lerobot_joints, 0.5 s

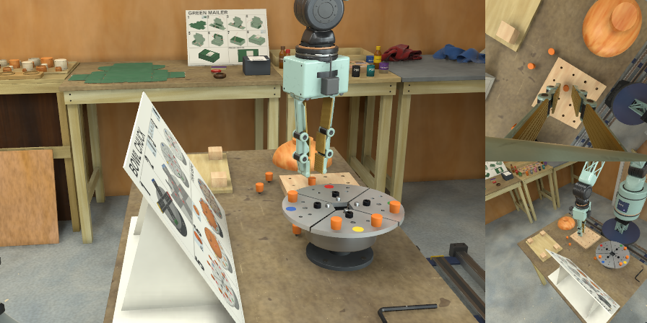R joints -5 40 98 0 42 73, 827 68 69, 0 0 -100, -92 -38 0, 32. Torso joints 30. Base. Camera 1117 1251 507, -11 -94 -34, -99 11 -1
{"j1.pos": -5.0, "j2.pos": 40.0, "j3.pos": 98.1, "j4.pos": -0.4, "j5.pos": 41.9, "j6.pos": 72.9, "grip.pos": 18, "t1.pos": 30.4, "forward.pos": 0.0, "left.pos": 0.0, "turn_left.pos": 0.0}

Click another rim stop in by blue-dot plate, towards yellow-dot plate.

{"j1.pos": -5.1, "j2.pos": 40.9, "j3.pos": 98.6, "j4.pos": -0.5, "j5.pos": 40.3, "j6.pos": 73.1, "grip.pos": 18, "t1.pos": 30.3, "forward.pos": -0.1, "left.pos": 0.0, "turn_left.pos": 0.0}
